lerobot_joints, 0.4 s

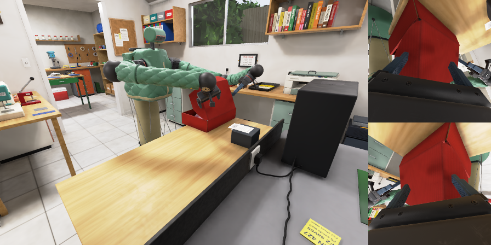R joints 97 44 -101 76 144 -85 54, 862 -233 192, -36 64 -67, -55 -73 -41, 106. L joints 71 28 -56 75 114 -97 74, 869 62 191, -39 -63 -67, 51 -76 40, 102. Torso joints 572. Base. Camera 1409 -1026 468, -63 67 -39, 73 68 -2
{"right_j1.pos": 96.9, "right_j2.pos": 44.2, "right_j3.pos": -101.3, "right_j4.pos": 76.4, "right_j5.pos": 143.9, "right_j6.pos": -84.8, "right_j7.pos": 53.9, "right_grip.pos": 96, "left_j1.pos": 70.8, "left_j2.pos": 27.5, "left_j3.pos": -55.8, "left_j4.pos": 75.2, "left_j5.pos": 113.5, "left_j6.pos": -97.5, "left_j7.pos": 74.5, "left_grip.pos": 93, "t1.pos": 572.0, "forward.pos": 0.0, "left.pos": 0.0, "turn_left.pos": 0.0}

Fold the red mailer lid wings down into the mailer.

{"right_j1.pos": 98.7, "right_j2.pos": 43.9, "right_j3.pos": -103.2, "right_j4.pos": 75.6, "right_j5.pos": 143.5, "right_j6.pos": -90.4, "right_j7.pos": 59.2, "right_grip.pos": 100, "left_j1.pos": 73.0, "left_j2.pos": 26.9, "left_j3.pos": -57.9, "left_j4.pos": 72.9, "left_j5.pos": 115.1, "left_j6.pos": -103.9, "left_j7.pos": 78.3, "left_grip.pos": 100, "t1.pos": 571.9, "forward.pos": 0.0, "left.pos": 0.0, "turn_left.pos": 0.0}
